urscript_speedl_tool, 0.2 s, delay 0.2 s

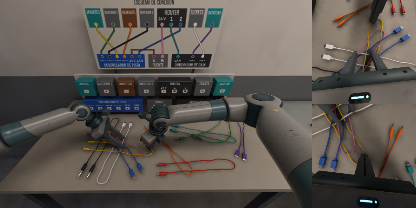R -31 575 411, -19 97 18, 68 0 73, 2. L -182 568 440, 53 84 5, 19 -6 -98, 50. Base. Head 0 36. Camera 590, 0 59 81, 100 0 0

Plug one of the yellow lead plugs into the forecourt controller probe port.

speedl(in_tool([0.050, 0.003, -0.185, 0.00, 0.00, 0.00]), a=5) # right
rq_move(254) # right
speedl(in_tool([0.000, 0.000, 0.002, 0.00, 0.00, 0.00]), a=5) # left
rq_move(156) # left
set_base([0.000, 0.000, 0.00])
set_head([0.00, 0.00])
